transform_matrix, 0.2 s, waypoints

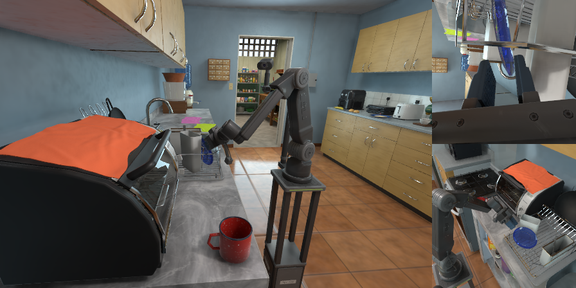R 407 -11 1078, 31 -77 -55, 82 51 -25, 27. Camera 464 818 1353, -9 -94 -32, -100 9 2
matrix: -0.474 0.823 0.313 0.407 0.375 0.511 -0.773 -0.011 -0.796 -0.249 -0.551 1.078; gripper: 0.027

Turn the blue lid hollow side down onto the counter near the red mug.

matrix: -0.475 0.823 0.312 0.413 0.375 0.511 -0.773 -0.027 -0.796 -0.250 -0.552 1.068
